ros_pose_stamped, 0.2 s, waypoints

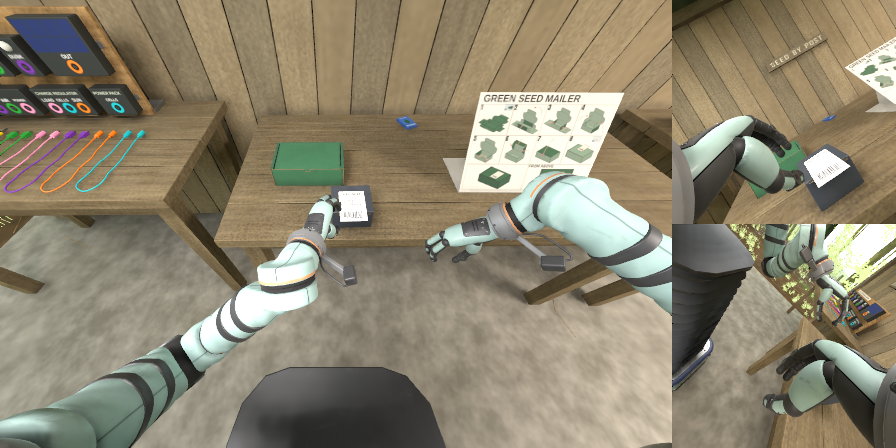R 381 -228 142, 0 0 -100, 17 99 0, 30, tips 13 18 104, 18 61 106, 3 61 105. L 453 0 181, 54 -33 -77, -82 -2 -57, 30, tips 12 -18 104, 18 -61 105, 3 -60 105. Base. Head 0 44. Camera 154 1 557, 60 0 -80, 0 -100 0
right_pose: {position: {x: 0.3808, y: -0.2276, z: 0.1420}, orientation: {x: -0.085, y: -0.996, z: 0.000, w: 0.001}}
right_gripper: {position: 0.0303}
right_thumb: {thumb_x: 0.0128, thumb_y: 0.0179, thumb_z: 0.1044}
right_index: {index_x: 0.0178, index_y: 0.0607, index_z: 0.1055}
right_middle: {middle_x: 0.0035, middle_y: 0.0609, middle_z: 0.1054}
left_pose: {position: {x: 0.4530, y: 0.0003, z: 0.1807}, orientation: {x: -0.638, y: 0.692, z: -0.324, w: 0.095}}
left_gripper: {position: 0.0300}
left_thumb: {thumb_x: 0.0123, thumb_y: -0.0181, thumb_z: 0.1042}
left_index: {index_x: 0.0180, index_y: -0.0609, index_z: 0.1050}
left_middle: {middle_x: 0.0032, middle_y: -0.0605, middle_z: 0.1053}
base: {forward: 0.0000, left: 0.0000, turn_left: 0.000}
head: {pan: 0.001, tilt: 0.769}

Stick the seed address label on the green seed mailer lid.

right_pose: {position: {x: 0.3788, y: -0.2297, z: 0.1420}, orientation: {x: -0.086, y: -0.996, z: 0.001, w: 0.001}}
right_gripper: {position: 0.0305}
right_thumb: {thumb_x: 0.0127, thumb_y: 0.0178, thumb_z: 0.1047}
right_index: {index_x: 0.0178, index_y: 0.0605, index_z: 0.1058}
right_middle: {middle_x: 0.0035, middle_y: 0.0611, middle_z: 0.1054}
left_pose: {position: {x: 0.4550, y: -0.0196, z: 0.1787}, orientation: {x: -0.636, y: 0.693, z: -0.324, w: 0.097}}
left_gripper: {position: 0.0302}
left_thumb: {thumb_x: 0.0124, thumb_y: -0.0178, thumb_z: 0.1042}
left_middle: {middle_x: 0.0032, middle_y: -0.0608, middle_z: 0.1053}
base: {forward: -0.0003, left: -0.0001, turn_left: 0.000}
